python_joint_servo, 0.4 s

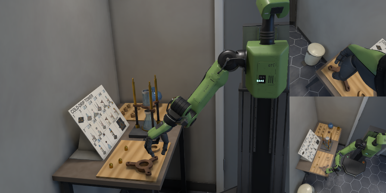R joints 20 35 110 -111 58, 493 -422 120, 0 -4 -100, 42 -91 3, 29, tips 15 25 125, 24 69 125, 6 69 126, -10 40 66. Torso joints 601. Base. Camera 1609 -28 780, -88 -34 -32, -33 94 -8
arm.servo_j([0.355, 0.613, 1.912, -1.945, 1.013])
arm.gripper.move(0.029)
arm.move_thumb(0.015, 0.025, 0.125)
arm.move_index(0.024, 0.069, 0.125)
arm.move_middle(0.006, 0.069, 0.126)
arm.move_ring(-0.010, 0.040, 0.066)
torso.move(0.601)
base.move(0.000, 0.000, 0.000)

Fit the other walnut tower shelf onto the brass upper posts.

arm.servo_j([0.173, 0.730, 1.906, -1.887, 1.283])
arm.move_ring(-0.010, 0.040, 0.067)
